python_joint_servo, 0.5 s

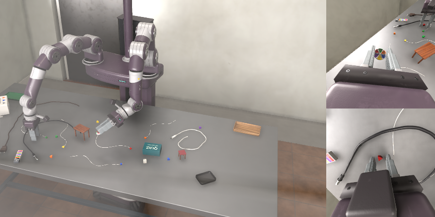R joints 7 71 9 64 -1 37 60, 561 -249 14, 0 -1 -100, -92 -40 1, 32. L joints 13 12 81 76 -49 -59 167, 498 142 144, 77 -49 -41, -62 -71 -33, 33. Torso joints 763. Base. Camera 1663 1012 1181, -77 -35 -53, -42 91 2
right.servo_j([0.117, 1.235, 0.150, 1.109, -0.012, 0.647, 1.054])
right.gripper.move(0.032)
left.servo_j([0.231, 0.214, 1.422, 1.333, -0.861, -1.035, 2.916])
left.gripper.move(0.033)
torso.move(0.763)
base.move(0.000, 0.000, 0.000)

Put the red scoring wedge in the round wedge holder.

right.servo_j([0.116, 1.243, 0.149, 1.102, -0.012, 0.648, 1.055])
left.servo_j([0.231, 0.215, 1.421, 1.332, -0.861, -1.034, 2.917])
left.gripper.move(0.023)
